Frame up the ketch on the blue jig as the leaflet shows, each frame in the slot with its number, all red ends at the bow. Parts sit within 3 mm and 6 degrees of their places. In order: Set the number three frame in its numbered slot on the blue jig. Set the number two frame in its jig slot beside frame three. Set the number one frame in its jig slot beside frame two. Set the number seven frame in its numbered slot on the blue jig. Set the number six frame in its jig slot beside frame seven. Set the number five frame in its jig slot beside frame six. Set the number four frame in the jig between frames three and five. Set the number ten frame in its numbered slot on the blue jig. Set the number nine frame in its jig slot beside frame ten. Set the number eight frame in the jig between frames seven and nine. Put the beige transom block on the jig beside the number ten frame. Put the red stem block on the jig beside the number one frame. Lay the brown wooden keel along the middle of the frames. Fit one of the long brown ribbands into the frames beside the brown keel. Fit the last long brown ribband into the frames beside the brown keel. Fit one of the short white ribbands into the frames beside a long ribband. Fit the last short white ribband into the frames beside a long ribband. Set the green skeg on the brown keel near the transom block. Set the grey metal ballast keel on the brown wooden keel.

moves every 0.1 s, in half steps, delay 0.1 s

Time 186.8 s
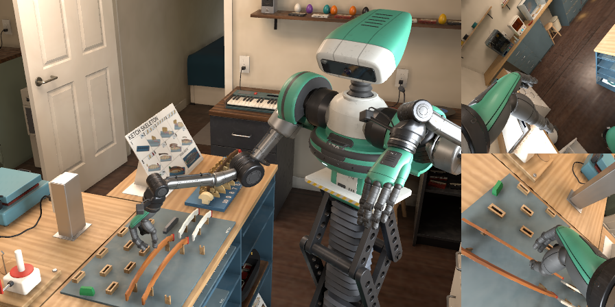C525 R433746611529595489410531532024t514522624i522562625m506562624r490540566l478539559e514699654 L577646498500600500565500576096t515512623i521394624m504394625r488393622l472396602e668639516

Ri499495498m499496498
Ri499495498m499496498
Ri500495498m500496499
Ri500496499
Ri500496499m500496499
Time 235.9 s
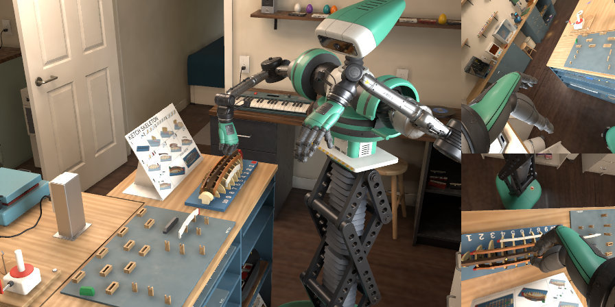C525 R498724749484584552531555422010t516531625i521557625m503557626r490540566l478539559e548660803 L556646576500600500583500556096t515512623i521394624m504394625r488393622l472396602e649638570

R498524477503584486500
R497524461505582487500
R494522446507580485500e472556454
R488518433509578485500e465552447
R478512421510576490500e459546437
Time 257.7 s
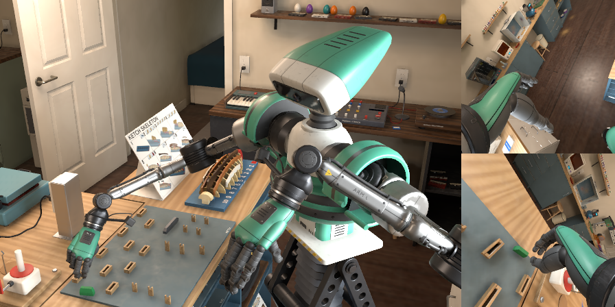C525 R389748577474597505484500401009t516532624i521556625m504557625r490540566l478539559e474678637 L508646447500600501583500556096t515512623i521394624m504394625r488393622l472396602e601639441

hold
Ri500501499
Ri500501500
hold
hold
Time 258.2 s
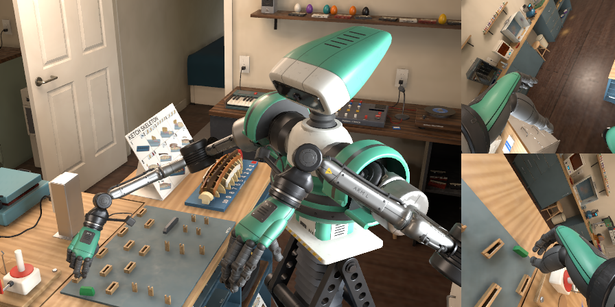C525 R390748578474597504484500401010t516532624i521557626m504557625r490540566l478539559e474678637 L508646448500600500583500556096t515512623i521394624m504394625r488393622l472396602e601639441

hold
hold
R505512495t499501500i502501499m501502500
R508526489500498500500t499495500i503509499m502510500
R508528491t500490500i502514500m502515500
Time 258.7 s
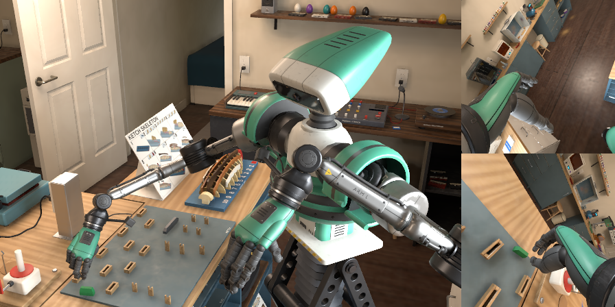C525 R390750577474597504484500401011t515532624i522558625m505558625r490540566l478539559e474680636 L508646447500600500583500556096t515512623i521394624m504394625r488393622l472396602e601639441

R503522496t500491500
R502514498
hold
R500500502
hold
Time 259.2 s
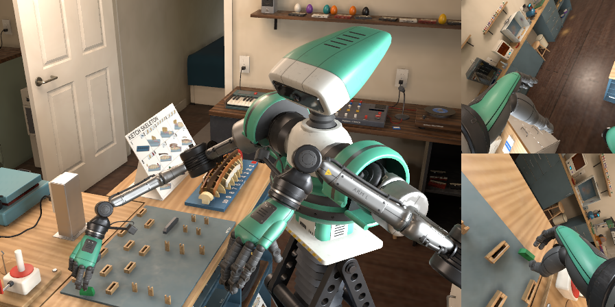C525 R391754576474597504484500401034t515522624i523571626m506572625r490540566l478539559e475681634 L508646447500600500583500556096t515512623i521394624m504394625r488393622l472396602e601639441

R500500500
hold
hold
R498510500500500498500t500505500i500494500m500496500
R498518498
R500524498500498498500t500505500i500494500m500496500
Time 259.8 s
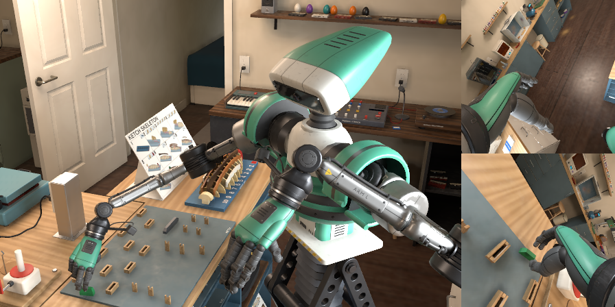C525 R391756576475597504484500401027t515526624i523567626m506569625r490540566l478539559e474682632 L508646447500600500583500556096t515512623i521394624m504394625r488393622l472396602e601639441

R500526500t500504500i500494500m500496500
R500522500t500504500i500494500m500496500
R500516500t500504500i500494500m500496500
Rt500504500i500494499m500495500
R500502500t500504500i500494499m500495500
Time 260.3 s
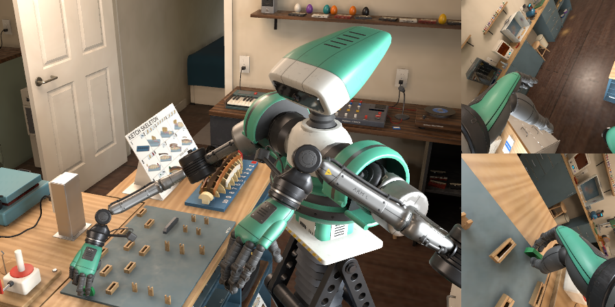C525 R391761576476597504485501401014t515532624i524558626m506563625r490540566l478539559e474683629 L508646447500600500583500556096t515512623i521394624m504394625r488393622l472396602e601639441

R500500500t500504500i500494500m500495500
Rt500499500i500501500m500495500
Ri500501500m500495500
Rt500504499i499497499m500500499
Rt501510498i499494499m500500499r500500499l501500499
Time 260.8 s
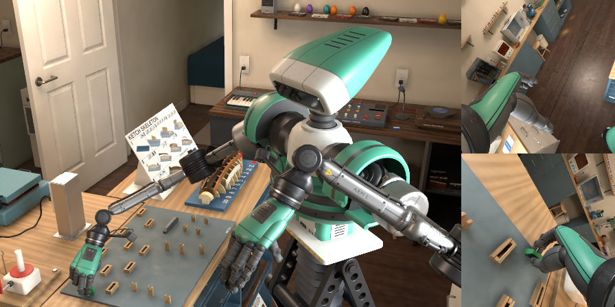C525 R391761576475597504485501401011t515531625i524557626m507557625r490540566l478539559e474683629 L508646447500600500583500556096t515512623i521394624m504394625r488393622l472396602e601639441

Rt501514496i499492498m500498498r500500497l501500497
Rt502514496m499495498
R500498500i498492497r500500497l501500497
R500490500t502512497r500500497
R500482500l500501498
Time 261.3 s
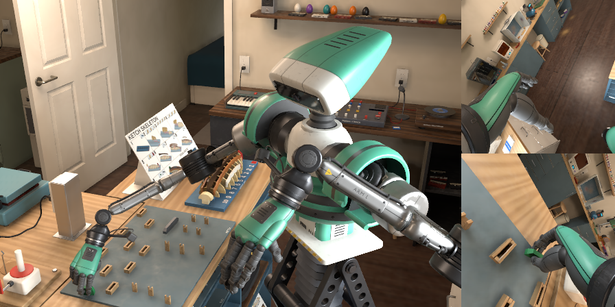C525 R391760576475597504485501401008t514533624i524556626m506558625r490540561l479539555e474683629 L508646447500600500583500556096t515512623i521394624m504394625r488393622l472396602e601639441

R500474500r500500497l500500498
R500470500
R500474502r500501497l500501498
R502482500
R500490500
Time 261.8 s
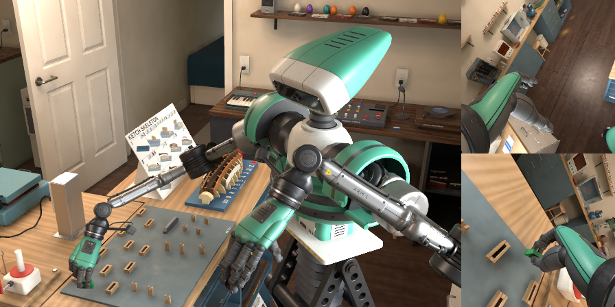C525 R391754576475597504485501401008t514533625i524556626m506558625r490541558l479541552e474681633 L508646447500600500583500556096t515512623i521394624m504394625r488393622l472396602e601639441

Rr499501499l500501499
hold
hold
R500482500m500496498r500501499
R502460500
R509434498
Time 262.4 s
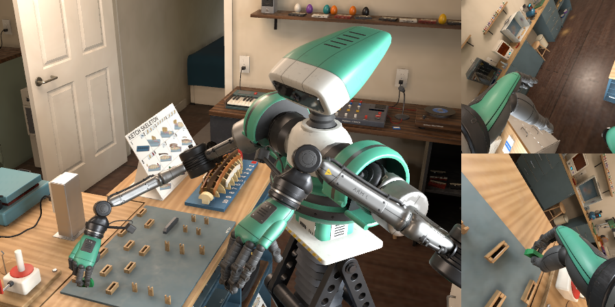C525 R391751576475597504485501401008t514533625i524556626m506558625r490542556l478542552e474680635 L508646447500600500583500556096t515512623i521394624m504394625r488393622l472396602e601639441

R518416493e501466547
R532406490e504460554
R545404486e508460554
R550404481
R550406481
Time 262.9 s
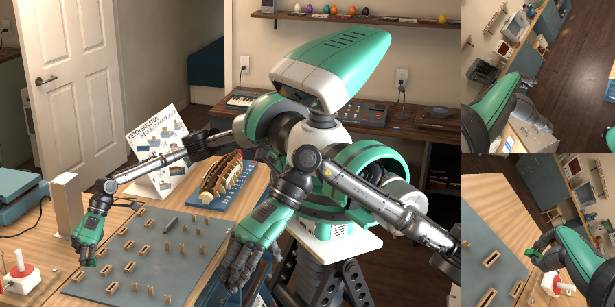C525 R398728573475597505485501401008t514533625i524556626m506558625r490542556l478542551e476670649 L508646447500600500583500556096t515512623i521394624m504394625r488393622l472396602e601639441

R546412482
R541426485
R530448489
R518466493
R507484497
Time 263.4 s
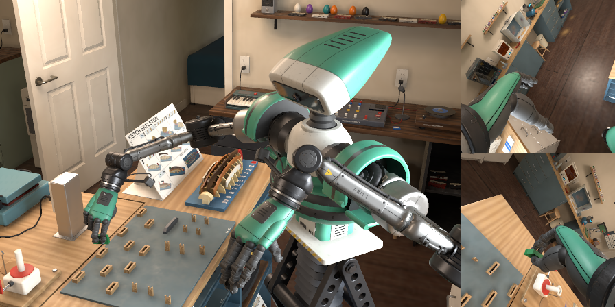C525 R409709569475597505485501401008t514533625i524556626m506558625r490542556l478542551e477664654 L508646447500600500583500556096t515512623i521394624m504394625r488393622l472396602e601639441

hold
hold
hold
R500498498i498491497m500497499r500501499l500500499
R499494496
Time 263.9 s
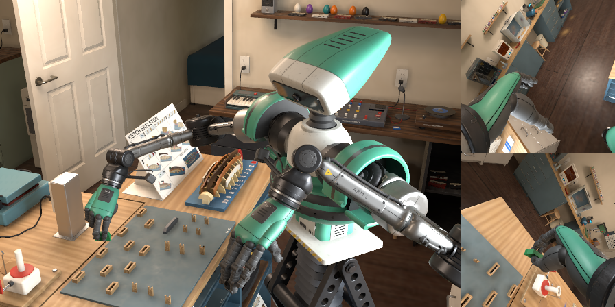C525 R410708569476597504485501401008t514533625i524556626m506558625r490542556l478542551e477664654 L508646447500600500583500556096t515512623i521394624m504394625r488393622l472396602e601639441

R497490493
R498484491500502500500e496514487
R496476489e497522483
R494472489500504500500e496524479
R489466492500506500500e495524475
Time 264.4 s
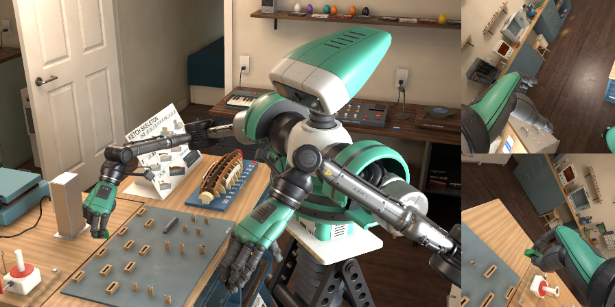C525 R408703567476597505484501401008t514533625i524556626m506558625r490543555l478542550e476668651 L508646447500600500583500556096t515512623i521394624m504394625r488393622l472396602e601639441

R486462497502508500500e495526473
R482456509502512502500e497528473
R476456528500518500500e502528478
R471458556500524500500e508526487
R470470584502532500500e518524503
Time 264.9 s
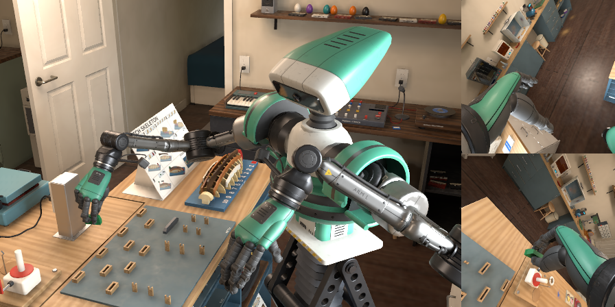C525 R403691572476597508470501405008t514533625i524556626m506558625r490543555l478542550e476675645 L508646447500600500583500556096t515512623i521394624m504394625r488393622l472396602e601638441

R472484605502538500500e527524517
R479498622500540500500t504512496e536526527
R487508632502538502500e544526535
R497518636502538500500e552528536
R505524635502540500500e557530533
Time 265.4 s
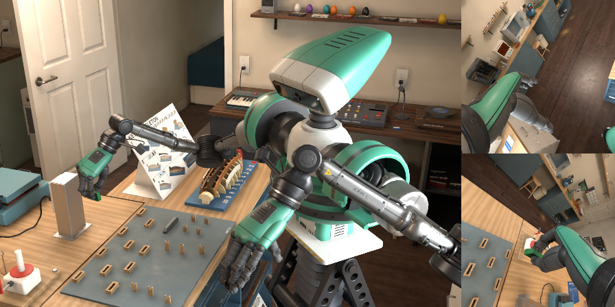C525 R398692605480597516439500421008t515533624i524556626m506558625r490543555l478542550e486682652 L508646447500600500583500556096t515512623i521394624m504394625r488393622l472396602e601639441

R515530637502540500500e562532528
R527532639502538500500e567534525
R536534643502538500500e572534520
R548536645502540500500e577534512
R561538650504542501500e580532507
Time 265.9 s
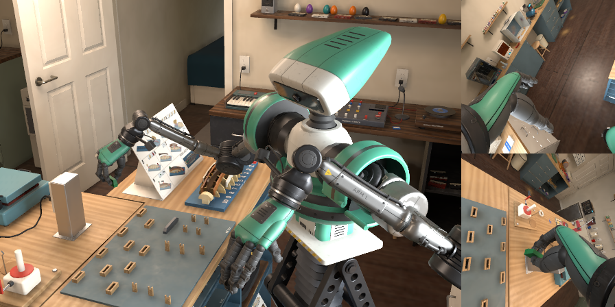C525 R406700643487597522414500449008t515533624i524556626m506558625r490543555l478542550e505692657 L508646447500600500583500556096t515512623i521394624m504394625r488393622l472396602e601639441

R575538653504542499500e585530504
R587536653502542498500
R598530649502542500500
R609526643502542500500
R616520632502540498500
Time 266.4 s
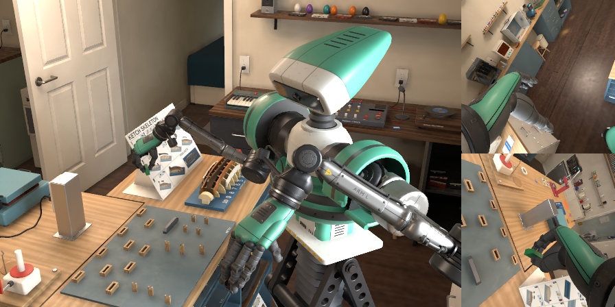C525 R431709684496597526401500486008t515533624i524556626m506558625r490543555l478542550e528699656 L508646447500600500583500556096t515512623i521394624m504394625r488393622l472396602e601638441

R618512620502538498500
R616504607502536498500
R612500594502532498500
R605496581502528498500
R593492566502526498500
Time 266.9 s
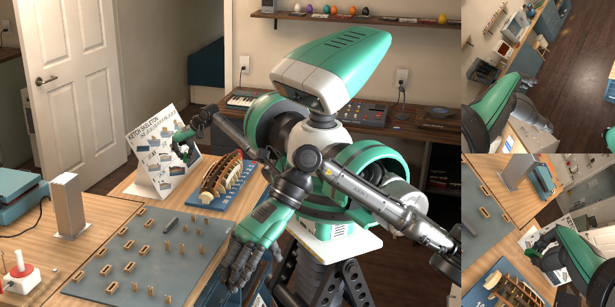C525 R463711712505596526402501518008t515533624i524556626m506558625r490543555l478542550e544700653 L508646447500600500583500556096t515512623i521394624m504394625r488393622l472396602e601638441

R581490554500522500500
R570488542500518500500
R553490530502514498500t502512497i498490496
R537492521502508498500
R522496512500504500500
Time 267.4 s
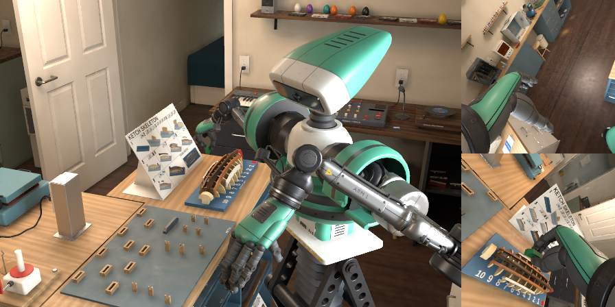C525 R480708723510596526405501533008t514533625i524555626m506558625r490543555l478542550e550699652 L508646447500600500583500556096t515512623i521394624m504394625r488393622l472396602e601638441

R509498506500502500500
hold
hold
hold
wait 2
R500514500
